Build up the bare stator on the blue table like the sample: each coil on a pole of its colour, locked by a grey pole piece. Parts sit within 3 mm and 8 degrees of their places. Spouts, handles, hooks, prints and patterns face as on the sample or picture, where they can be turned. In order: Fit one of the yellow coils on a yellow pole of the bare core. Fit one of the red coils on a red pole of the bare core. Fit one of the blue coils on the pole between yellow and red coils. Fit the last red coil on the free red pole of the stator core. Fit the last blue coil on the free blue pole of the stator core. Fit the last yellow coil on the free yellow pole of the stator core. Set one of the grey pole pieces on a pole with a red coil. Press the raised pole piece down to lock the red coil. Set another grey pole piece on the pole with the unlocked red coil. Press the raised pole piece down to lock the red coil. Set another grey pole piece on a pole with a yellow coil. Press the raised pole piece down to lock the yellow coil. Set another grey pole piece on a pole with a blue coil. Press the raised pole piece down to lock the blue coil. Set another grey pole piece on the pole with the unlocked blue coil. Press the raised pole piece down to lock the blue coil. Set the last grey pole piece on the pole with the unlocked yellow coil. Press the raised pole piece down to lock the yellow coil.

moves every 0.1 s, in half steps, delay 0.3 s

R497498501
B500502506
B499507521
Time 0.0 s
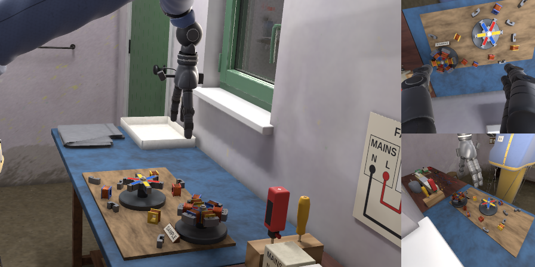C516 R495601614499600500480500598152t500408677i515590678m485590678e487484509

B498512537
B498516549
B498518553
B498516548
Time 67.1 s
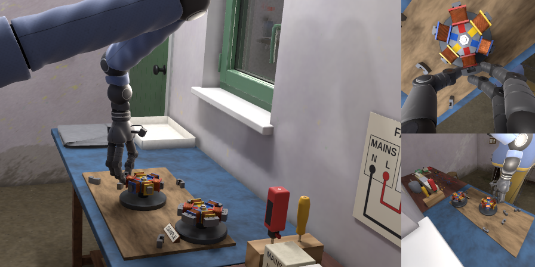C516 R450652635509600496461500408022t500477674i515534678m485509673e492507562

R497482500t500496500i500503500m500505501
R496468502500498500500t500486501i500510500m500522503
R494460500500492500500t500486502i500509500m500523504e492472491
R494460500497482500500i500504500m500520503e489466491
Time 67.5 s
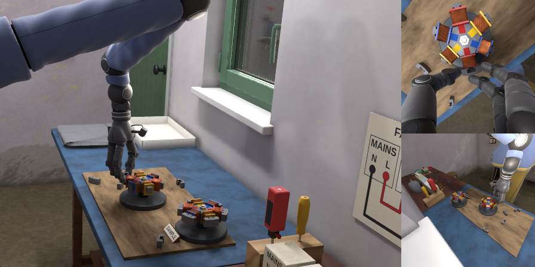C516 R450651635509600496461500408028t500474675i515536678m485513674e492506561

R492470501497460500500i500498500m500511502e488470495
R489486501496438502500i500495500e491478498
R487494500496426502500m500503501e491480498
R487496500497424503500m500502500e493482496
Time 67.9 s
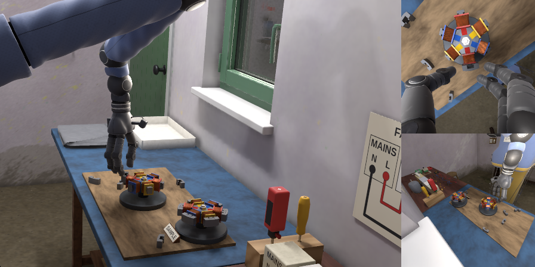C516 R449643635509600496471499404057t500460677i515544678m485535677e490499560

R487496500497424503500e494482495
R487496500496422505500e495486493
R487498500496422505500e498490493
R487498500498424506500e498490493
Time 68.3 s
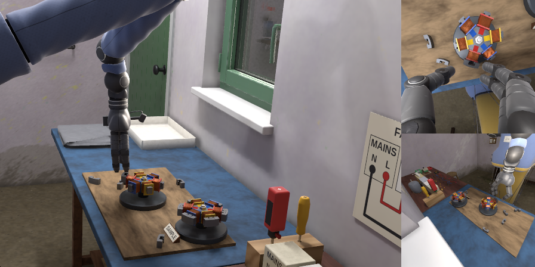C516 R447642635508600499527497404057t500459677i515540678m485539678e487494560

R487500500498424506500e498490493
R487502500498424506500e498492496
R487502500498428506500e498494499
R489504501498436506500e500500500
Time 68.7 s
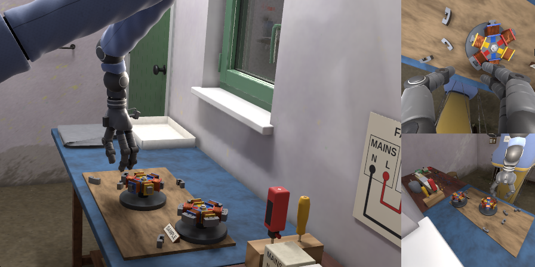C516 R444642634505600500576497436058t500459677i515540678m485539678e486491559

R490508499499456504500e500504503
R490510499500478503500
R493506502500492500500
R497500500500498500500
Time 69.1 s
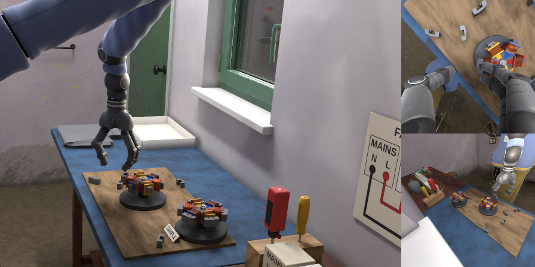C516 R442643634500600500598500482058t500459677i515540678m485539678e485489559

hold
R497498500
hold
hold
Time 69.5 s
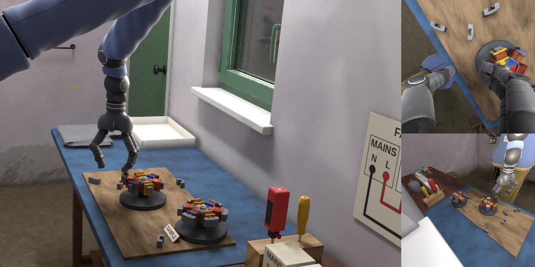C516 R441644634499600500599501488058t500459677i515540678m485539678e485490560

hold
R497506500498500499500
R496512502
R497516503498500499500
R499516502
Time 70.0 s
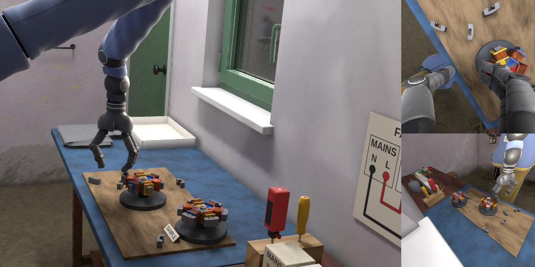C516 R441645634499600500599501488058t500459677i515540678m485539678e485490560

R497520500
R496526499499500502500i500502501
R493532499
R491536498i500504502m500503502
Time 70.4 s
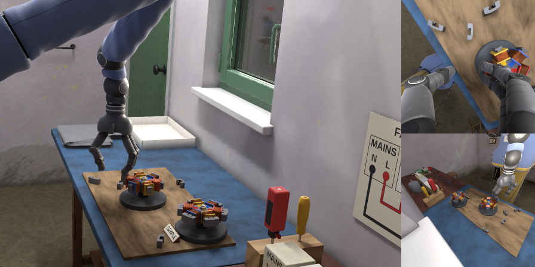C516 R441647634501600499599499488056t500459677i515538677m485538677e484491563

R491536498i500504503m500503503
R493534499
R494528498i500503503m500502503
hold
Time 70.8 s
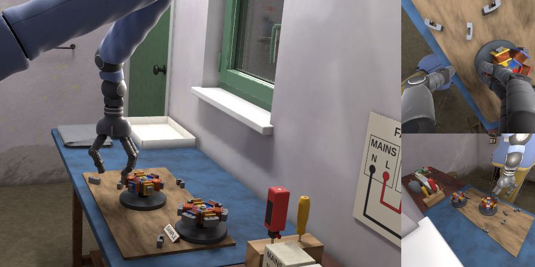C516 R441650634503600499599497488057t500459677i515538676m485539676e484493566

Ri500504503m500502503
hold
Ri500504503
Rm500503503
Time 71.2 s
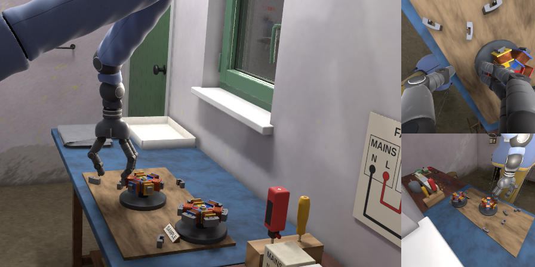C516 R441651634504600499599495488057t500459677i515539677m485539677e483493567

R494522498t500502500i500500502m500499502
R497504500500500506500t500504499i500498500m500498500
R499486502500500500500t500509498i500494499m500494499
R499474510502504501500t500501500i500499500m500499500e495484490
R499470520500514503500
R501482530500536503500
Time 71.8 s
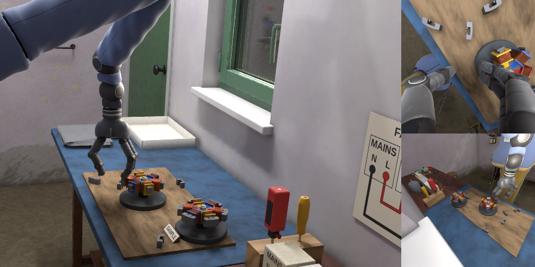C516 R441650634506600498599494488053t500462676i515537678m485537678e482492567

R505494538503558503500
R506502542504570501500i500501500
R508506541503574500500
R503510539504576501500e514542514
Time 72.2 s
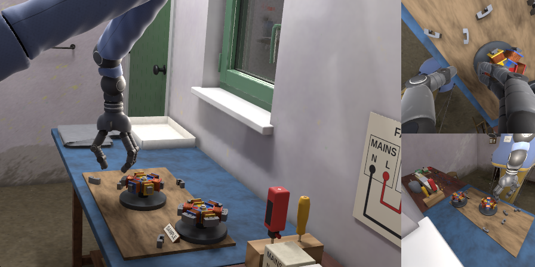C516 R442646639505600498595495468051t500462676i515536678m485536678e482493567

R503512537504576501500e514544512
R503516537503574503500e517550511
R506522536503570503500
R504528532502556501500
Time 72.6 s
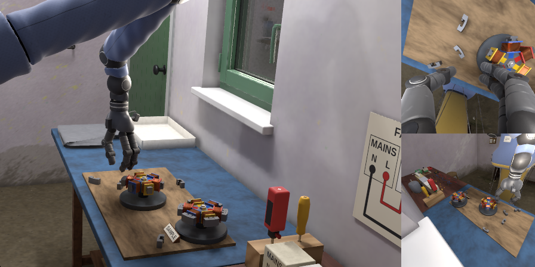C516 R444647648502600499562497422052t500462676i515537678m485537678e485501570

R502532525503536500500
R500526516503518500500
R498520506
hold
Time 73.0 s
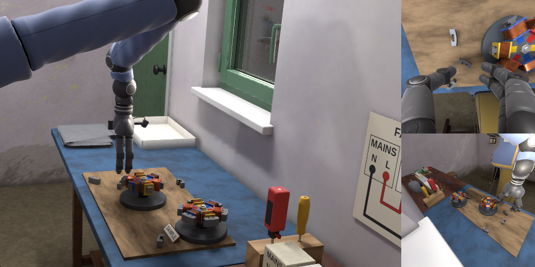C516 R445653656500600499520499402052t500462676i515537678m485537678e488512573

hold
hold
hold
hold
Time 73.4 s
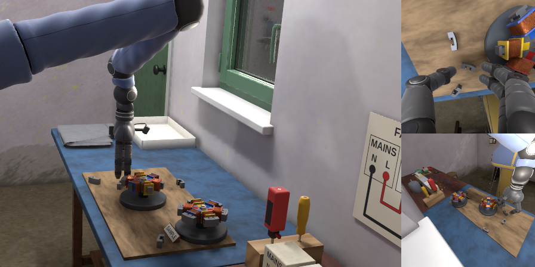C516 R445657657500600500515500401052t500462676i515537678m485537678e488514574

R500514500
R500530500498502499500
R500538500
R500536500
R500530500
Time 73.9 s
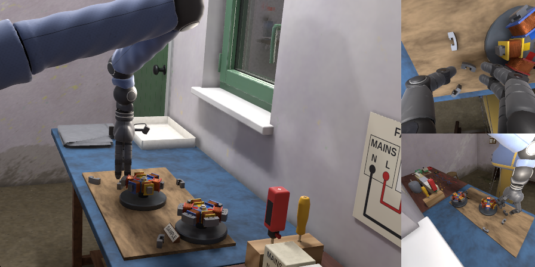C516 R445659657500600500515500401052t500462676i515537678m485537678e488517575

R498520499
R498510499
hold
hold
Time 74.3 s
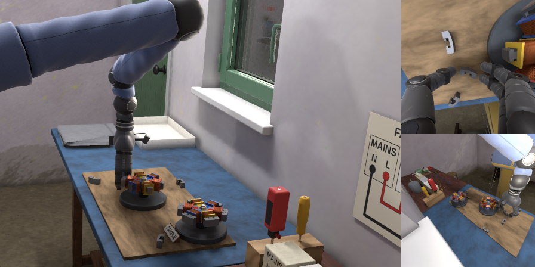C516 R446667657500600499514499401052t500462676i515537678m485537678e489522577

hold
Rt500508500i500491500m500492500
Rt500512500i500488500m500488500
Rt500512500i500488500m500488500
Rt500504499i500497499m500496499
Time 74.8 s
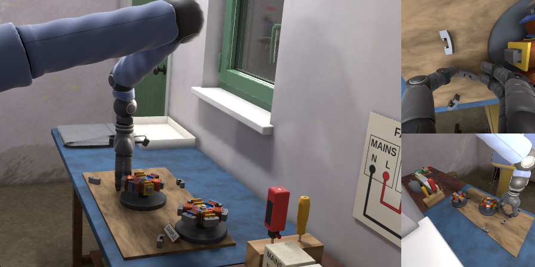C516 R446668657500600499514499401052t500462676i515537678m485536678e489522577

Rt500511495i500494497m500491496
Rt500519492i500489495m500484494
R499490502t500520492i500488496m500482494e498492499
R499474502t500519493i500489497m500478493e498478493
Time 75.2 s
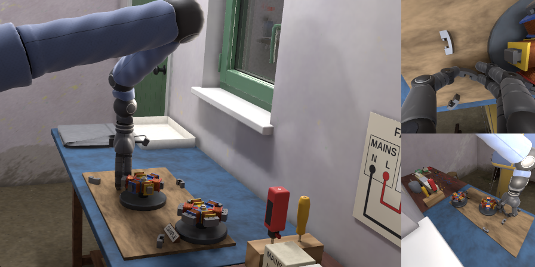C516 R446668657500600499514499401034t500471676i515525677m485530678e489522577

R501448498t500517494m500476493
R506422492m500474492
R520408483500500500500t500517495
R536404473i500499500
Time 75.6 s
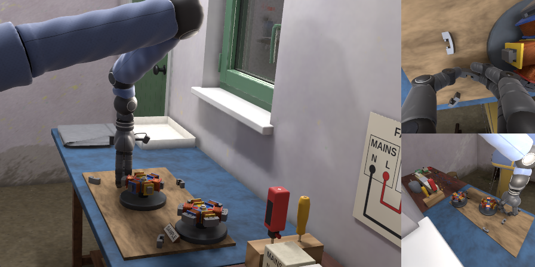C516 R446662657501600500514499401024t500476674i515512673m485532678e488518575

R555416463499500502500
R571436450496500502500e517452428
R582460443496498502500t500516495i500501501m500477494
R587482440496498502500t500514495i500502501m500478494
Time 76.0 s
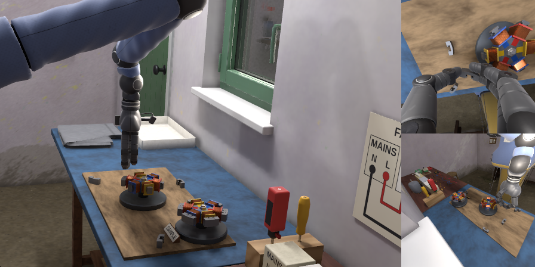C516 R454643651500600500514500401023t500476675i515511673m485532678e491504562

R584504440494498500500t500513495m500479494
R576520447t500511496i500503501m500479495
R559528458t500510497i500503501m500480495e518514466
R539528473498500499500m500478494
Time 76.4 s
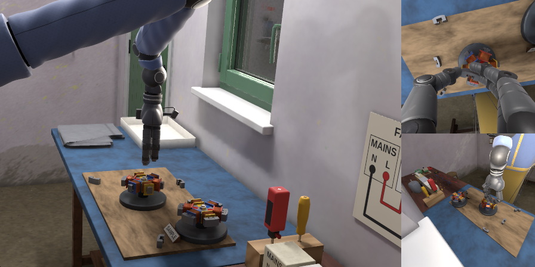C516 R473638638499600497516497401024t500476676i515512674m485533679e496500546

R521526484t500509497
R508522491498500499500i500501501m500479494
R500512497
R497504500i500501500m500481494
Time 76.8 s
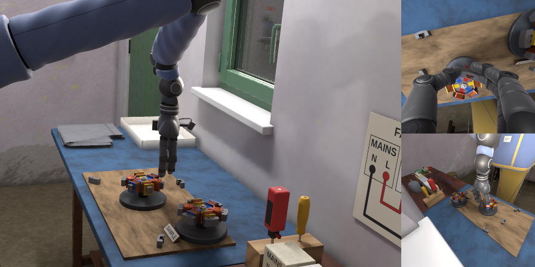C516 R484645631499600496516496401026t500475676i515514674m485532679e499503541

hold
Ri500501500m500481495
hold
Rt500511496i500499500m500480494
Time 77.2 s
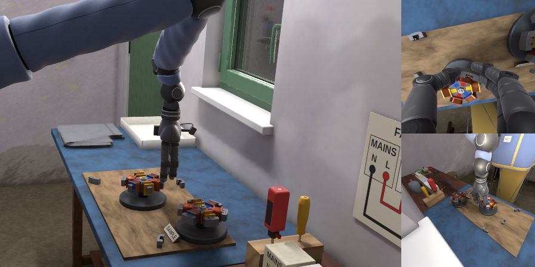C516 R484647630499600496516496401027t500474676i515515675m485532679e499504541

Ri500499500
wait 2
R497502503
R496508505
R496510505
R496508502
hold
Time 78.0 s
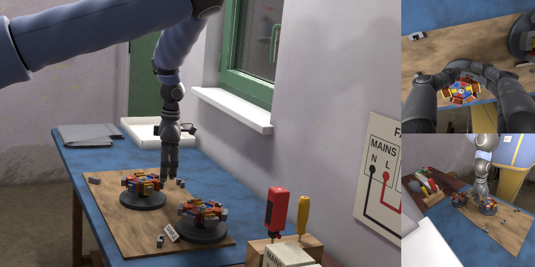C516 R484648630499600496516496401026t500474676i515515675m485532679e500505542

hold
hold
R496498502
hold
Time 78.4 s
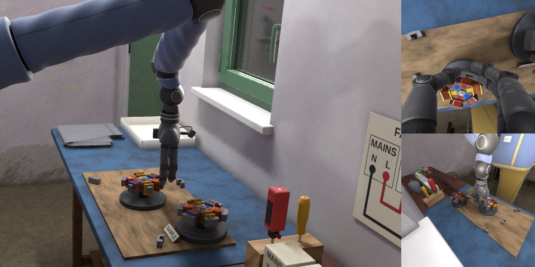C516 R484650631499600496516496401026t500474676i515515675m485532679e500506542

hold
hold
R497500500
R497504500500498500500
R499506502
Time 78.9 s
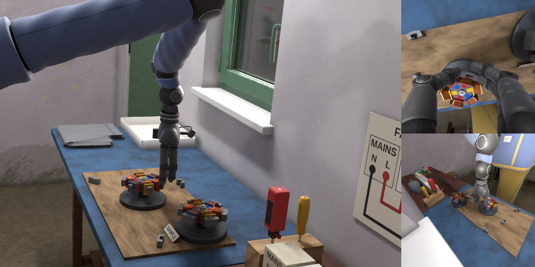C516 R483650631499600496516496401026t500474676i515515675m485532679e500506542

R499508502
R497514500
R497518500t500512496i500499499m500478493
Rt500513496
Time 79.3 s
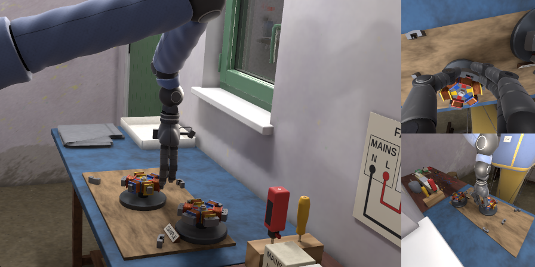C516 R484650631499600496516496401026t500475676i515515675m485532678e500507543

Rt500514496i500498499m500476493
Rt500515495i500497499m500475493
Rt500516495i500497499m500474493
hold
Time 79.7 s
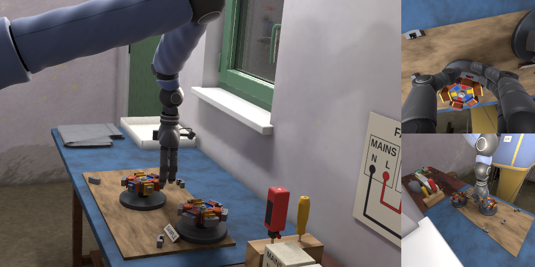C516 R483651631499600496516496401024t500475675i515512674m485532678e500507543

hold
R497506500t500508498m500487497
R497500500t500499500i500501500m500499500
R497498500502500501500t500498500i500502500m500501500
R497496500t500497500i500504501m500502500
R497482500t500497500i500505501m500503500
R497468500t500492500i500515502m500507500
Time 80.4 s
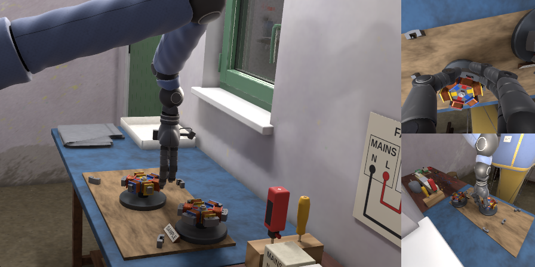C516 R483651631498600496516496401027t500474675i515512673m485534678e500507542

R500460500498508499500t500488501i500521503m500510500
R500462500498522499500i500520503m500507500
R504474498500544500500t500493501i500514503m500501500e503500487
R508488496500564500500m500497500
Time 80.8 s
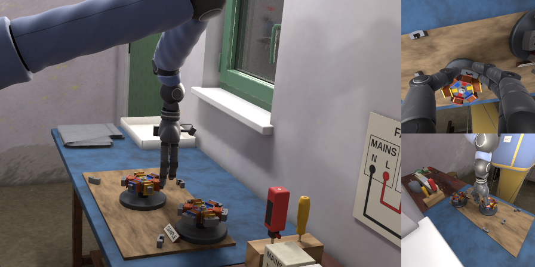C516 R484645631499600496514496401044t500466676i515525675m485540678e500504540

R510494498498574499500
R508496499498576499500i500502500
R506496500498576499500e514528486
R505498497498576499500m500499500
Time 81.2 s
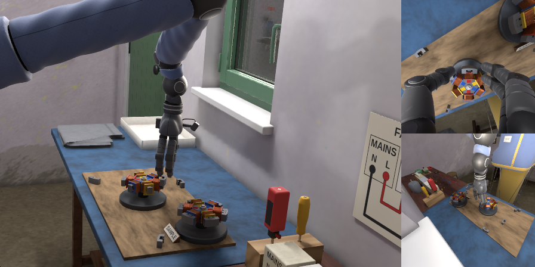C516 R486642630497600497470496405057t500460677i515538678m485541678e502506536

R507498498500576497500
R508500496500576497500e514528480
R508500496500576497500e511526483
R508500496500576497500e512528486
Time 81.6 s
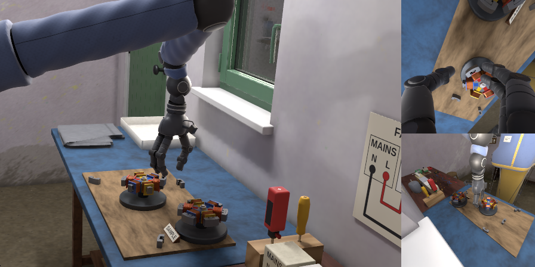C516 R487642630497600497427496432058t500459677i515539678m485540678e504510534

R508504496500572497500e512528486
R507504498500562497500e509524489
R505508497500542497500
R504510498501524498500
